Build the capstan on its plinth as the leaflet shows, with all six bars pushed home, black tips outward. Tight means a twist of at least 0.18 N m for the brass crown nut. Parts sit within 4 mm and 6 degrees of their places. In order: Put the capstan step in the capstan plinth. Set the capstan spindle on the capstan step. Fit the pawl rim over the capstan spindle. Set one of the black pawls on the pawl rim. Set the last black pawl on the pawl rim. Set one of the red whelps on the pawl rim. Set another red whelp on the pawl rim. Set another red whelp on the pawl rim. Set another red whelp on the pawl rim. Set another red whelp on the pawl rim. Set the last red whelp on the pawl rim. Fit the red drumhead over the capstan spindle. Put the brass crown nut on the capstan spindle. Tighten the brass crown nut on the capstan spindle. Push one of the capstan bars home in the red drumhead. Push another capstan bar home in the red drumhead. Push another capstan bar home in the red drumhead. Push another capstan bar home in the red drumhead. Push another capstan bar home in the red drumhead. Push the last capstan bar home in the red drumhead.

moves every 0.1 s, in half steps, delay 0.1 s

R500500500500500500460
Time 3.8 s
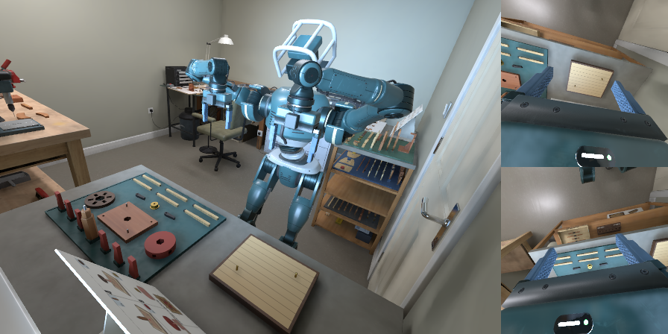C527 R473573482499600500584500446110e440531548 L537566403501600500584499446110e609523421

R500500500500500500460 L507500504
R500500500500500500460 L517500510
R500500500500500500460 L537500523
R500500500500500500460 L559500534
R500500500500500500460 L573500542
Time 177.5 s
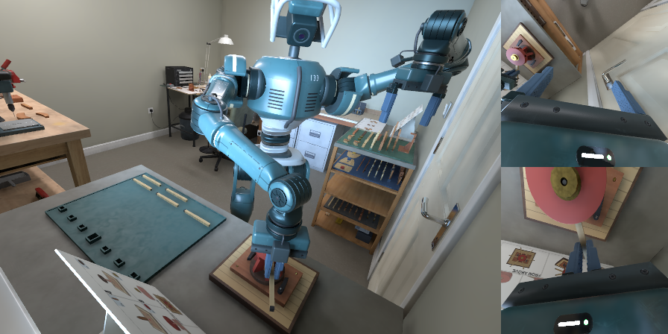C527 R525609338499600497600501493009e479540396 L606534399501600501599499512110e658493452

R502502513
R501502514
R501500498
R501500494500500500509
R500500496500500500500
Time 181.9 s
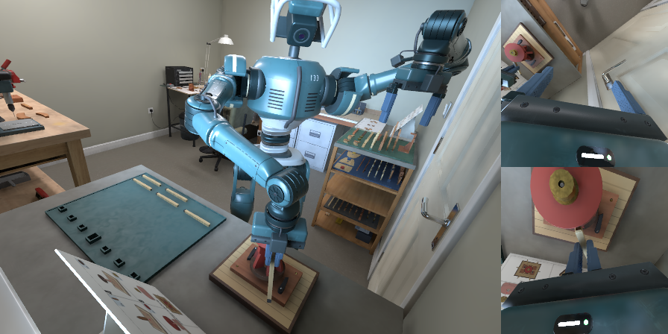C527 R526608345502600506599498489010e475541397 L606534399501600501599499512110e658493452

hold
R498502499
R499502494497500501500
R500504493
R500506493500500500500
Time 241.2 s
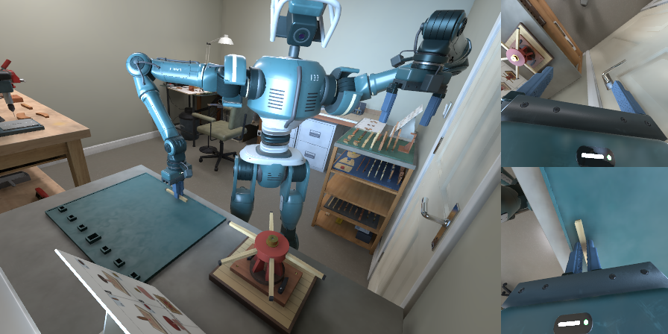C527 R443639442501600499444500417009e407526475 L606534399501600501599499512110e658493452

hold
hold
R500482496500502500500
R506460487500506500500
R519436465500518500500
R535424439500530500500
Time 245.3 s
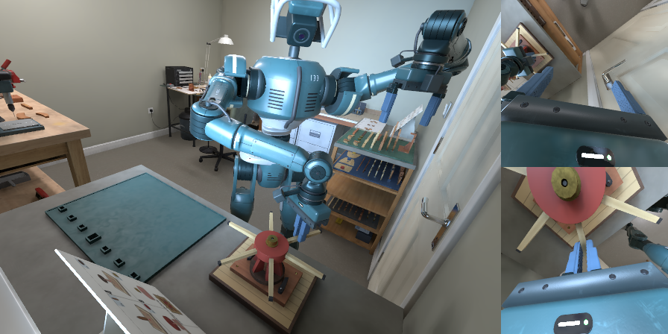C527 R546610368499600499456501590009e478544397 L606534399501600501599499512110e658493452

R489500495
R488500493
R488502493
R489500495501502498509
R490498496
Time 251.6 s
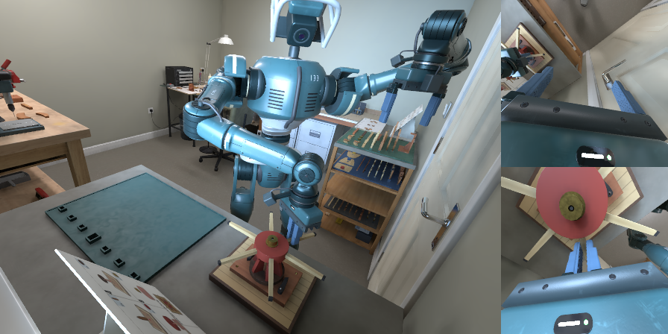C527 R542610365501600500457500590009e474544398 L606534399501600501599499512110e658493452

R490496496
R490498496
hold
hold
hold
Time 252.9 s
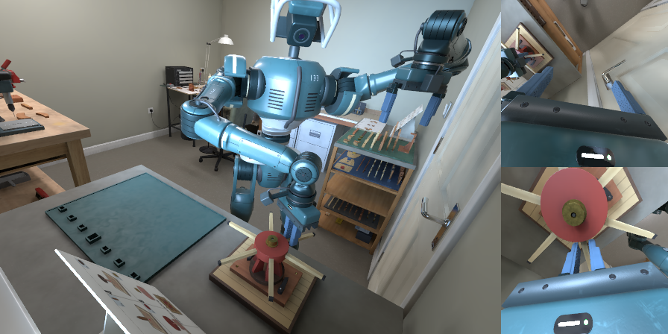C527 R540609364501600500457500590017e472544398 L606534399501600501599499512110e658493452

hold
hold
R499482502
R494464506
R472444527
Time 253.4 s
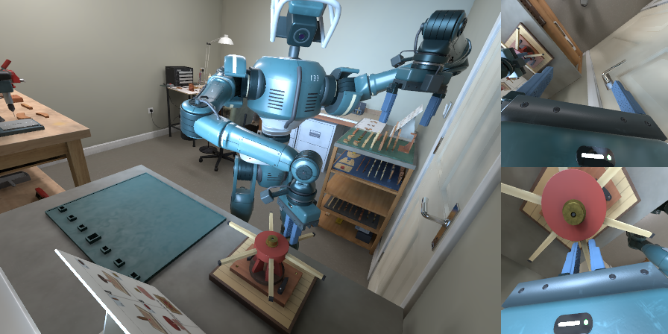C527 R540606365502600500457500590017e471542398 L606534399501600501599499512110e658493452

R444436552500500500532
R421436571
R409444583
R404452591
R400458593
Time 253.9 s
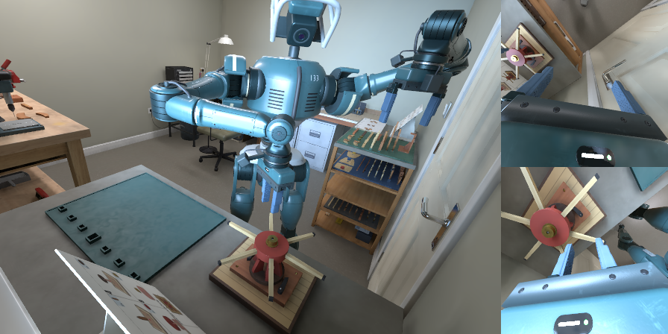C527 R520591383502600499457501590049e447535405 L606534399500600501599499512110e658493452

R400462593
R400468593
R403476593
R410486585
R434500561
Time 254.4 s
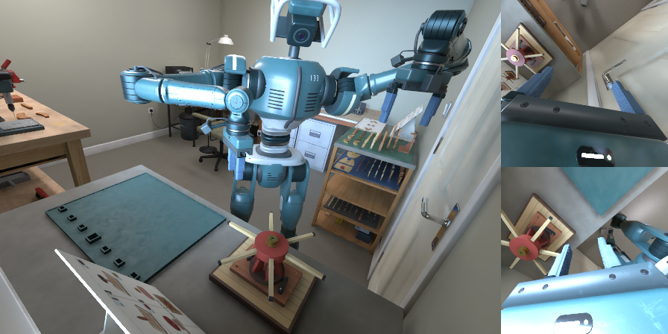C527 R494583406502600499457502590049e421532428 L606534399500600501599499512110e658493452

R461514537
R485514517
hold
hold
hold
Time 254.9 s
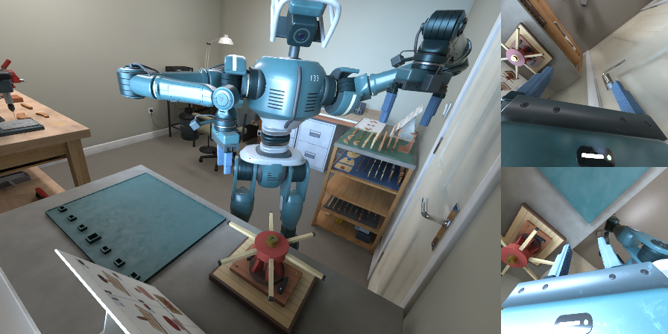C527 R489585411502600500457501590049e417532435 L606534399501600501599499512110e658493452

R498500499
hold
hold
hold
hold
hold
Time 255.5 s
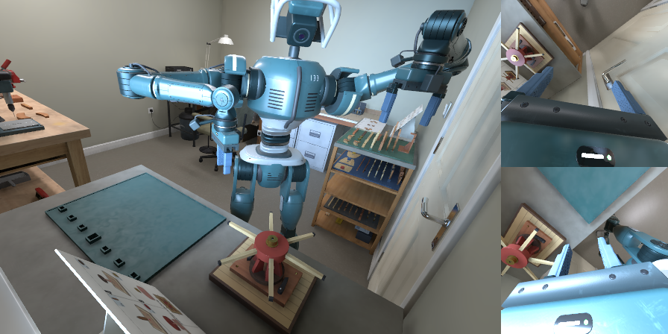C527 R489585411502600500457501590049e417532435 L606534399501600501599499512110e658493452

hold
hold
hold
hold
hold
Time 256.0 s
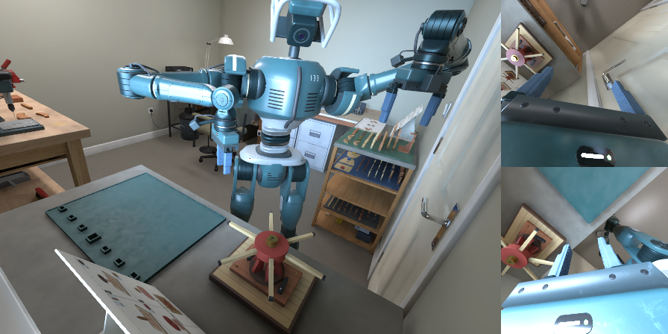C527 R489585411502600500457501590049e417532435 L606534399501600501599499512110e658493452

done
